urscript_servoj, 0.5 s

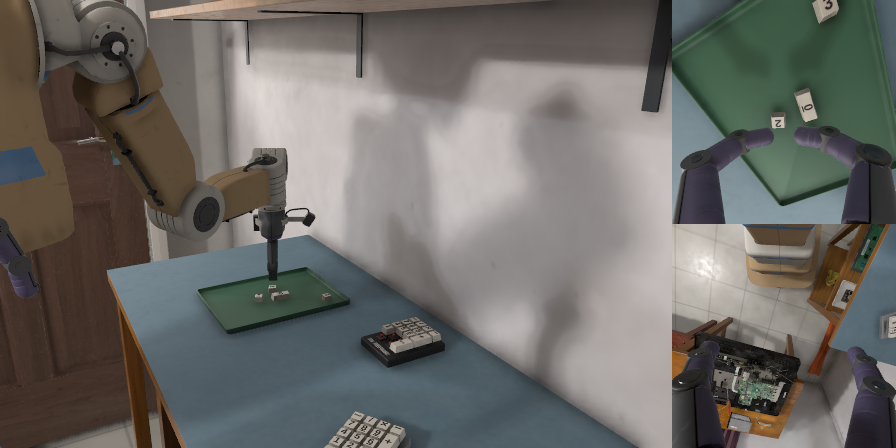R joints 118 -13 -90 90 -84 27 105, 282 26 336, 0 0 -100, 0 100 0, 126, tips 0 -74 146, 0 74 147. L joints -11 22 105 75 34 -101 3, -136 658 41, 1 0 -100, 77 -63 1, 18, tips 0 18 130, 0 -17 131. Torso joints 601. Base. Camera 740 -11 514, -68 66 -31, 69 72 0
servoj([2.0516, -0.2351, -1.5621, 1.5622, -1.4628, 0.4630, 1.8252]) # right
rq_move(0) # right
set_thumb([0.000, -0.074, 0.146]) # right
set_index([0.000, 0.074, 0.147]) # right
servoj([-0.1994, 0.3852, 1.8348, 1.3072, 0.5941, -1.7639, 0.0523]) # left
rq_move(219) # left
set_thumb([0.000, 0.018, 0.130]) # left
set_index([0.000, -0.017, 0.131]) # left
set_torso([0.601])
set_base([0.000, 0.000, 0.0000])

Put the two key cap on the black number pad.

servoj([-0.2002, 0.3936, 1.8583, 1.2743, 0.5958, -1.7334, 0.0558]) # left
set_thumb([0.000, 0.018, 0.131]) # left
set_index([0.000, -0.016, 0.130]) # left
